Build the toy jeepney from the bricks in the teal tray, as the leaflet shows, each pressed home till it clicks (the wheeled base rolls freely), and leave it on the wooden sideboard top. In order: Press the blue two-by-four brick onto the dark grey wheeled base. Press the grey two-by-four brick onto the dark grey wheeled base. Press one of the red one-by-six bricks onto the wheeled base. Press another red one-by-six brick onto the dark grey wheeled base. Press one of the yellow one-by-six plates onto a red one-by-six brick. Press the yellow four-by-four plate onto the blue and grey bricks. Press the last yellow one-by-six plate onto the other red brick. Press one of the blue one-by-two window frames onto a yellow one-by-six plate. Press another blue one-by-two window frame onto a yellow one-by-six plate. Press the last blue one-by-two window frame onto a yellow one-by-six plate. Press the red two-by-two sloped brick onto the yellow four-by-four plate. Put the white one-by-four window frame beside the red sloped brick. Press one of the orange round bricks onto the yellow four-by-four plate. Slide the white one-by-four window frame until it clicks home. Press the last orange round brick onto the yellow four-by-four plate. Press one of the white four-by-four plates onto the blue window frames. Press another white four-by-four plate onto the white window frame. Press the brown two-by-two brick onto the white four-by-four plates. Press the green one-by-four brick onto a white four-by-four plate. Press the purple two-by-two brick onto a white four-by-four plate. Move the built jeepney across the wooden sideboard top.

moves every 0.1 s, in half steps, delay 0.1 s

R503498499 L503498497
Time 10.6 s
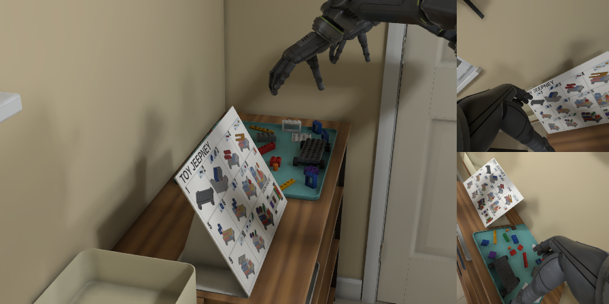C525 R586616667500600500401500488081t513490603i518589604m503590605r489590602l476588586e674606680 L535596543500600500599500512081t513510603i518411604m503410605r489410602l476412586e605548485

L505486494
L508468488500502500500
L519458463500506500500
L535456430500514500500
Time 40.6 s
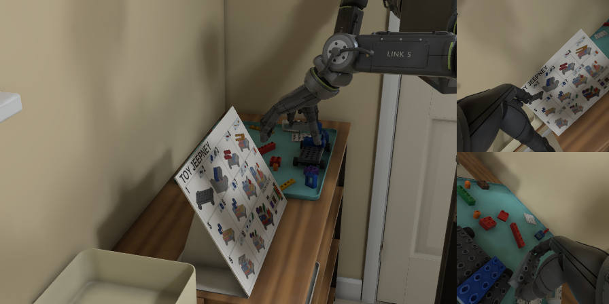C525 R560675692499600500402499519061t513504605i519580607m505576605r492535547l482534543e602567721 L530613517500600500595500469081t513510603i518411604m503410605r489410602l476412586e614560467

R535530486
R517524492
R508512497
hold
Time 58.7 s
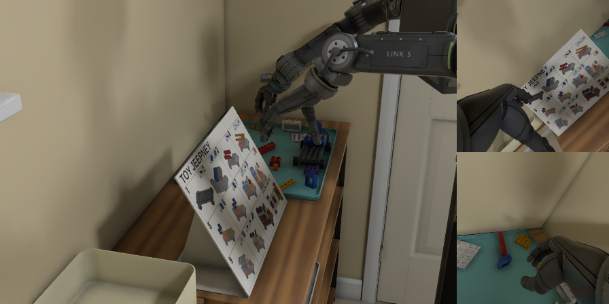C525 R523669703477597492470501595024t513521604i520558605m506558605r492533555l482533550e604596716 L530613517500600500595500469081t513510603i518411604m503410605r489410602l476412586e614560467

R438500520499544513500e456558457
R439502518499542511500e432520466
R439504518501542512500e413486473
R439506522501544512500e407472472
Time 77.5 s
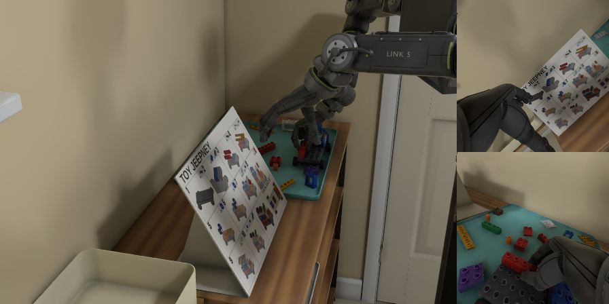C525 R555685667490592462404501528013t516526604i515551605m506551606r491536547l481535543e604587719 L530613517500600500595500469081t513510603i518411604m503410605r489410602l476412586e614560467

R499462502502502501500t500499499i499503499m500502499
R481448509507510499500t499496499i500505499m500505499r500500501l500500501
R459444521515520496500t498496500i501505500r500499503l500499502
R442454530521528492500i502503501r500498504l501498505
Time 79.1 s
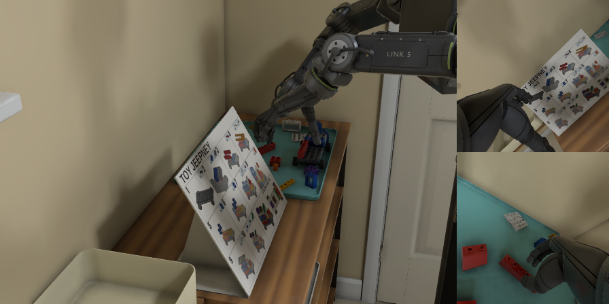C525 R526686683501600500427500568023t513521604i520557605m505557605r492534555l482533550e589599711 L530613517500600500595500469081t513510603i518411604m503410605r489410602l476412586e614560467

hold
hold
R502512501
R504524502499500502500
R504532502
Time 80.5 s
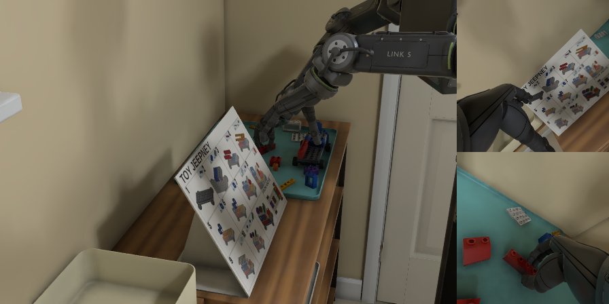C525 R526692683500600500427500569018t513524604i520554606m505555605r492534555l482533550e589602709 L530613517500600500595500469081t513510603i518411604m503410605r489410602l476412586e614560467

Rt500502500m500495500
Rt500499500i500499499m500495500
Rt500504499i500497499m500499499
Rt501510497i499495498m500499498r500500499l500500499
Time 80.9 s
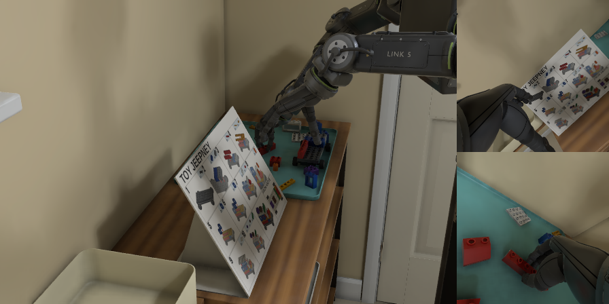C525 R526691683500600500427500569013t513524605i520550606m506550606r492534555l482533550e588602709 L530613517500600500595500469081t513510603i518411604m503410605r489410602l476412586e614560467

R502496501t501514496i499494498m500498498r500500497l500500498
R502480501m499496498l501500498
R504458500500498500500t501511497r500500498l501500498
R515428492500494500500r500500498l501500498
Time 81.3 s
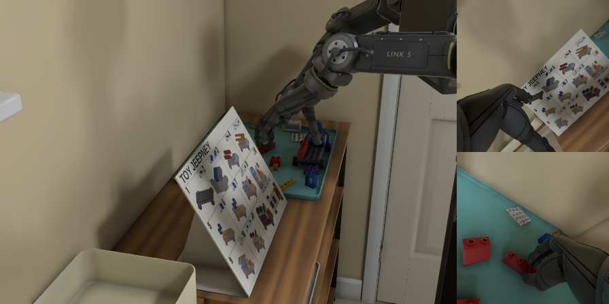C525 R526691683500600500427500569011t512526604i520550605m506551605r492534553l482533548e589602709 L530613517500600500595500469081t513510603i518411604m503410605r489410602l476412586e614560467

R532410484498488499500r500500498l500500498
R560410470500480500500
R585428460500472500500r500500498l500500498
R603454449500466500500
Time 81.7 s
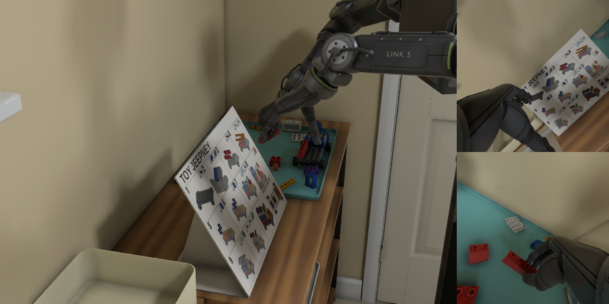C525 R531677681499600500423500564011t512526604i520550605m505551605r492533551l482533546e593593714 L530613517500600500595500469081t513510603i518411604m503410605r489410602l476412586e614560467

R613476442499464497500
R616496439499462497500t502510497r500501498l500501499
R615510441498462499500
R604528447498466499500
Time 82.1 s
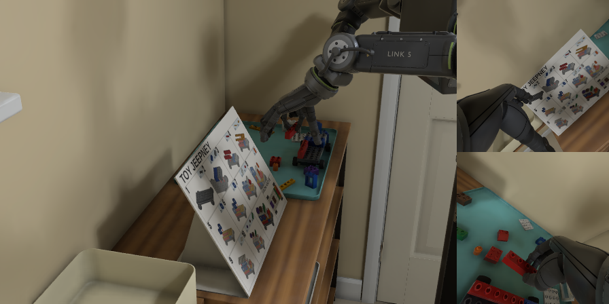C525 R549671671499600500411499546011t512526604i520550605m505551605r492534549l482533544e599587718 L530613517500600500595500469081t513510603i518411604m503410605r489410602l476412586e614560467

R586542456498472499500
R556550471498482499500e498534490
R531546486500490500500
R511530494
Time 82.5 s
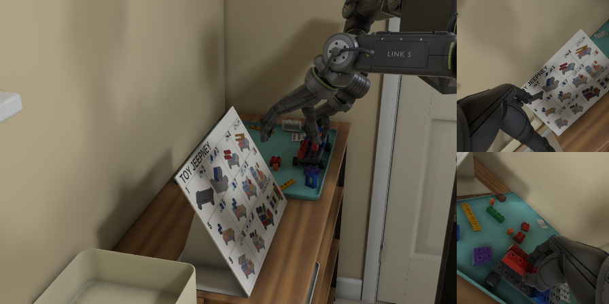C525 R565677663499600500404500529011t513526604i520550605m505551605r492534548l482534544e601591718 L530613517500600500595500469081t513510603i518411604m503410605r489410602l476412586e614560467

hold
hold
hold
R501500503498504499500
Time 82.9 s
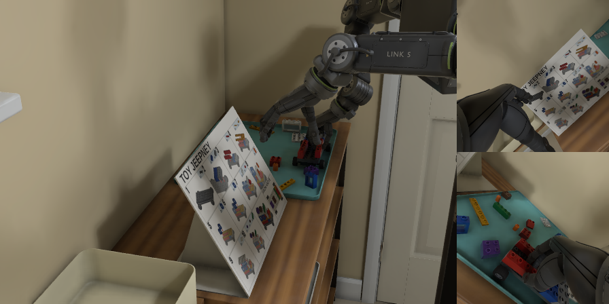C525 R566681662499600500404499527011t513526604i520550605m505551605r492534548l482534544e601594717 L530613517500600500595500469081t513510603i518411604m503410605r489410602l476412586e614560467

R500502504497506501500
R500504504497508503500
R501504503498508504500
R501504503
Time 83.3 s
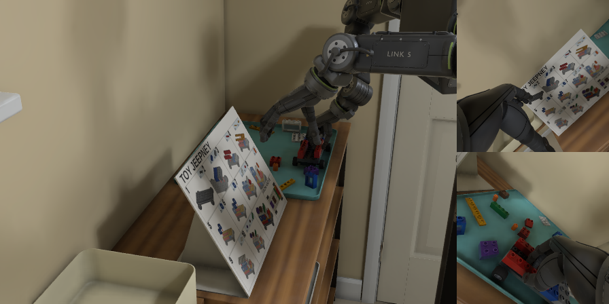C525 R566681662499600498405499531011t513526604i520550605m505551605r492534548l482534544e601594717 L530613517500600500595500469081t513510603i518411604m503410605r489410602l476412586e614560467

hold
hold
R502500501
R502502501
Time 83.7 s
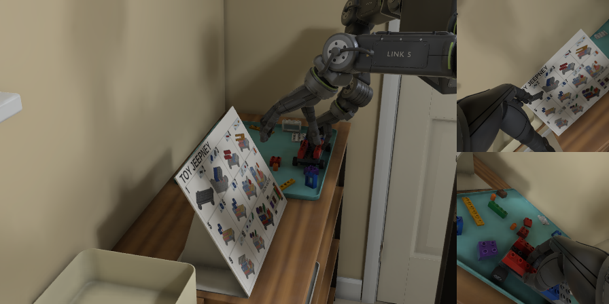C525 R566682663498600498405499532011t513526604i520550605m505551605r492534548l482534544e601594716 L530613517500600500595500469081t513510603i518411604m503410605r489410602l476412586e614560467

hold
R502504501
R502504501
R502504501
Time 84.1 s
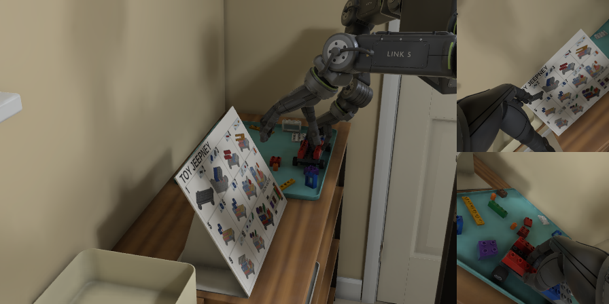C525 R566683663498600498405499532011t513526604i520550605m505551605r492534548l482534544e601595716 L530613517500600500595500469081t513510603i518411604m503410605r489410602l476412586e614560467

R502504501
hold
hold
hold
R502504501t502514496i498492498m500494498r500501499l500501500
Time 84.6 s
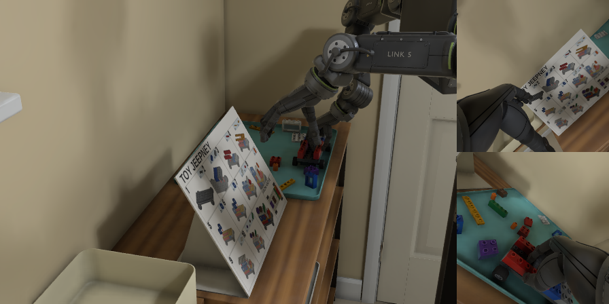C525 R566683663498600498405498532011t513526604i520550605m505551605r492534548l482534544e601595716 L530613517500600500595500469081t513510603i518411604m503410605r489410602l476412586e614560467

R502506501t504526489i497486495m500489495r500501500
R502508501t506536480i496480491m499483491
R502512501t506536480r499501500
R502514501i496480490l500500499
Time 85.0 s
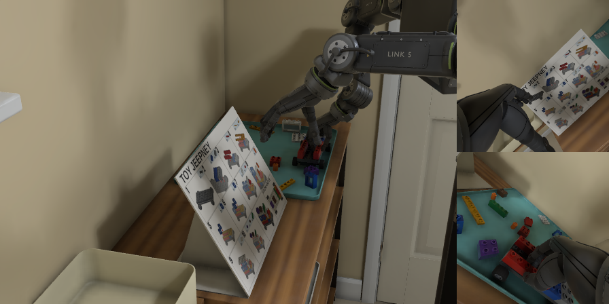C525 R566683663498600498405498532009t514528604i521549606m508550604r492535548l482535544e601595716 L530613516500600500595500469081t513510603i518411604m503410605r489410602l476412586e614560467

R502518501i494480490m496484492r500501499
R504520502
R503520503
R503518503
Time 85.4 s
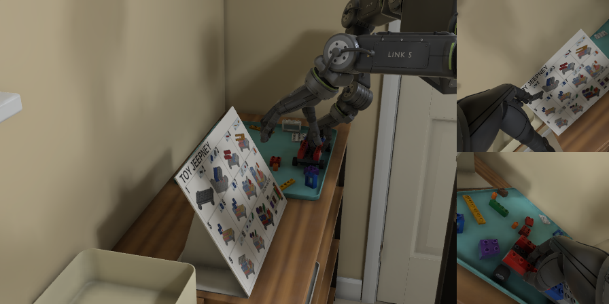C525 R566684662497600498405498532009t512527604i520548605m501550604r492536547l482535543e600596716 L530613516500600500595500469081t513510603i518411604m503410605r489410602l476412586e614560467

hold
hold
hold
R503506503t503520492i498490496m503491496
R503498503t500501500i500499500m500499500
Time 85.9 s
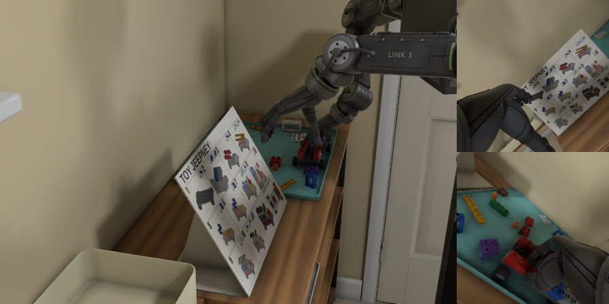C525 R566684662497600498405498532009t512527604i520548605m500549604r492536547l482535543e600596716 L530613516500600500595500469081t513510603i518411604m503410605r489410602l476412586e614560467

R503494503t500499500i500501500m499501500
R504492502t500499500i500502500m499502500
R504482500t500499500i500502500m499502500
R503470499t500498500i500503500m500503500
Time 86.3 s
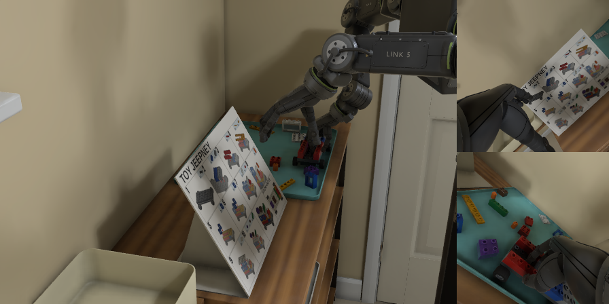C525 R566684663498600498405499532014t511524604i520550605m500551604r492536547l482535543e601596716 L530613517500600500595500469081t513510603i518411604m503410605r489410602l476412586e614560467

R502460501t501496500i500506500m502506500r500500503l501498502
R502458501t501497500m503506501l500499504
R502470501t501499500m504503501r500497504
Rm503500500r500498505l500500502
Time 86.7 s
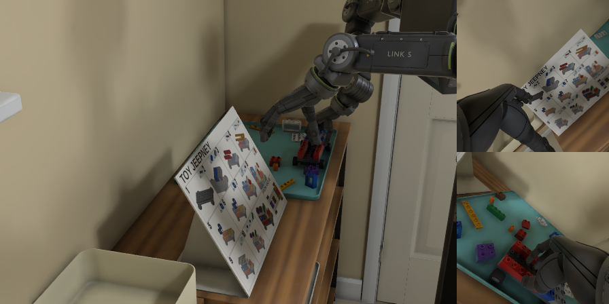C525 R566678663498600498405499532023t512521604i520556605m501557605r492536549l482533545e601592717 L530613517500600500595500469081t513510603i518411604m503410605r489410602l476412586e614560467

Rm502499500r500500503l500500503
R500498500m501499500r500501503
Rm501500500r500500502
hold
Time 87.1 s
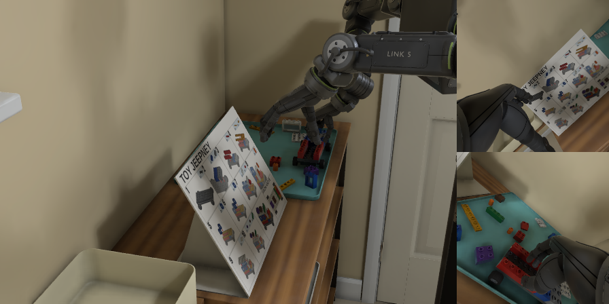C525 R566676663498600498405499532023t512521604i520557605m504557605r492535554l482533548e602590718 L530613517500600500595500469081t513510603i518411604m503410605r489410602l476412586e614560467

Rt500497501i499505501m500497498l501499501
Rt500487502i498515502m499486488
Rt500477501i497525500m499480474
Rt500473498i494525497m500485465
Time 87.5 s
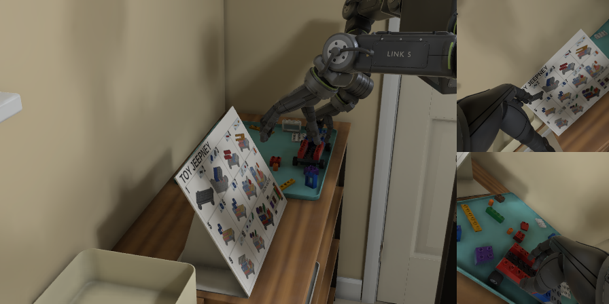C525 R566676663498600498405499532031t512513606i519568607m504547597r492534555l482532550e602590718 L530613517500600500595500469081t513510603i518411604m503410605r489410602l476412586e614560467

Ri495517497m501494472
Ri496508498m501499487
Rt500496499m501499495
Rm500500497
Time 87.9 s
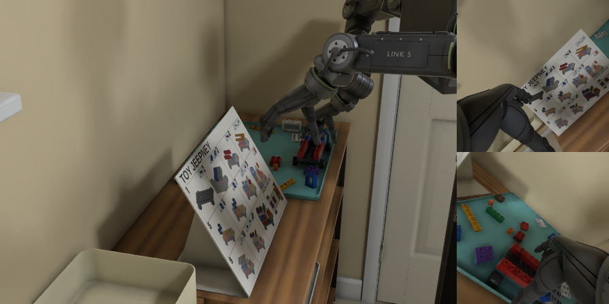C525 R566676663498600498405499532059t512490604i513589604m505536565r492534555l482532550e602590718 L530613517500600500595500469081t513510603i518411604m503410605r489410602l476412586e614560467

R502496501t500506501i499498501
R499482506500506500500t501510499i500492501
R494464513500512500500t500511495i500489497
R485460528500524500500t500512488i500488491
R476466542500534500500t500510488i500492488
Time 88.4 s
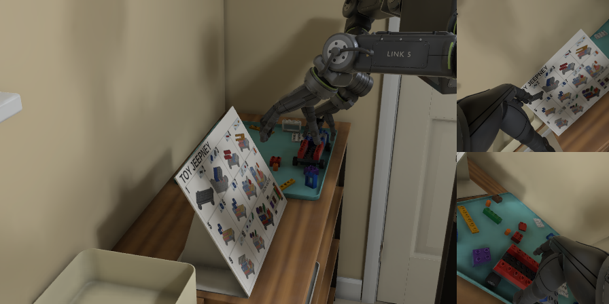C525 R565673664498600498406499535046t513500603i513580606m505537562r492534555l482532550e602589718 L530613517500600500595500469081t513510603i518411604m503410605r489410602l476412586e614560467

R471476553500542500500t501511492i501492489
R469484558500546500500t501511496i501490494
R469490558501548498500t501509498i501490497
R469494558501548498500t500504499i500495499
